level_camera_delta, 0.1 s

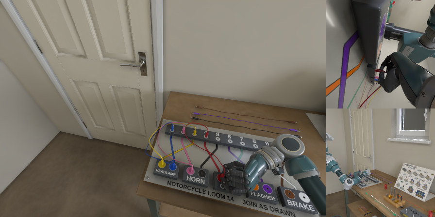R 191 492 187, -85 46 27, -34 -8 -94, 0, tips 14 39 105, 18 57 109, 7 45 63, -10 43 56, -22 42 51. Base. Camera 1391, 0 69 72, 100 0 0

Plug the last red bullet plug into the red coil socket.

R500501498502500498500t508526480i508472475m500500500r500500500l500499501 B500500500
